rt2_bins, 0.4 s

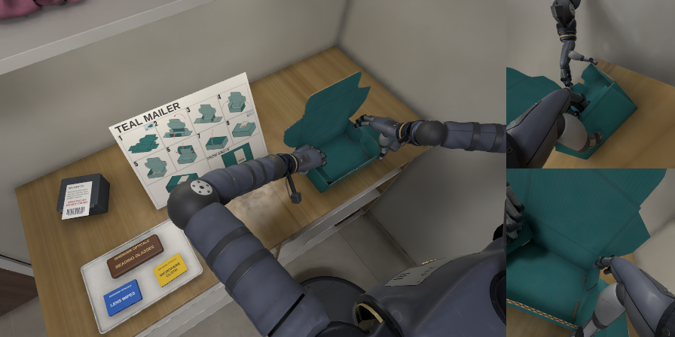R 521 -264 69, 13 11 -99, 99 10 14, 96, tips 15 -23 117, 21 112 120, 4 119 118, -12 114 117, -27 108 100. L 516 -50 45, 21 -33 -92, 2 94 -33, 35, tips 16 -24 125, 22 -75 126, 4 -73 126, -12 -67 121, -28 -69 109. Base. Camera 145 311 870, 47 -19 -86, -39 -92 -1

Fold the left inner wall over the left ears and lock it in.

0 129 128 128 127 129 128 0 128 128 128 128 127 129 128 126 129 128 126 130 128 128 128 128 128 128 128 128 128 202 128 128 128 128 128 128 128 129 128 128 128 128 128 128 128 128 128 128
